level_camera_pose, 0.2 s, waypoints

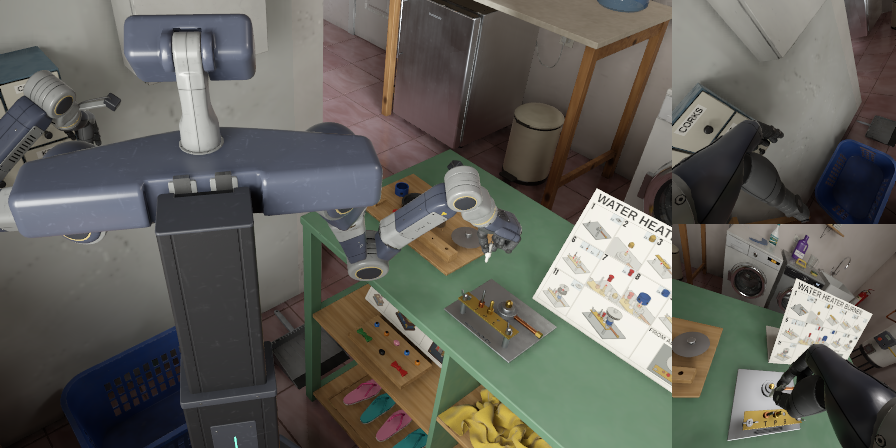R 355 897 1018, -3 99 13, 98 0 20, 0, tips 15 36 124, 16 54 126, 7 45 64, -10 42 57, -22 42 52. L -520 764 1153, 0 100 0, 17 0 -98, 96, tips 15 12 123, 21 -106 124, 4 -106 125, -13 -107 122, -28 -102 104. Base. Camera 1102, 1 64 77, 100 -2 0
R589724505497599513598500520000t500500500i500500500m500500500r500500500l500500500 L370691538500600500517500402096t500500500i500500500m500500500r500500500l500500500 B500500500

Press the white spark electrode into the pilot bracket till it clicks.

R593731494497599513599501517000t501509497i501492497 Ll500497498
